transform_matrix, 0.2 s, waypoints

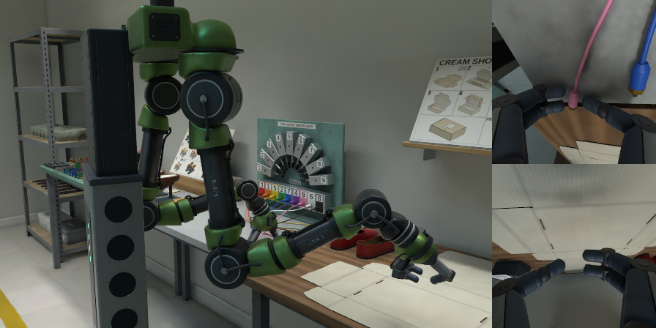R 516 -440 124, 55 20 -81, -35 94 0, 23, tips 0 -20 130, 12 20 130, -12 20 130. L 376 115 4, -13 -30 -95, 99 2 -15, 21, tips 0 19 128, 12 -19 130, -12 -19 130. Base. Camera -255 -1171 564, 40 90 -17, 92 -40 -1
right matrix: -0.761 -0.348 0.547 0.516 -0.282 0.938 0.204 -0.440 -0.584 0.001 -0.812 0.124; gripper: 0.023; thumb: 0.000 -0.020 0.130; index: 0.012 0.020 0.130; middle: -0.012 0.020 0.130
left matrix: -0.061 0.989 -0.134 0.376 0.954 0.019 -0.298 0.115 -0.292 -0.146 -0.945 0.004; gripper: 0.021; thumb: 0.000 0.019 0.128; index: 0.012 -0.019 0.130; middle: -0.012 -0.019 0.130
base: 0.000 0.000 0.000

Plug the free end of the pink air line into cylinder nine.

right matrix: -0.769 -0.344 0.538 0.516 -0.277 0.939 0.204 -0.440 -0.575 0.008 -0.818 0.124; gripper: 0.024; thumb: 0.000 -0.021 0.130; index: 0.012 0.020 0.131; middle: -0.012 0.019 0.130
left matrix: -0.063 0.988 -0.140 0.375 0.955 0.019 -0.297 0.115 -0.291 -0.153 -0.945 0.000; gripper: 0.013; thumb: 0.000 0.016 0.129; index: 0.012 -0.014 0.130; middle: -0.012 -0.014 0.130
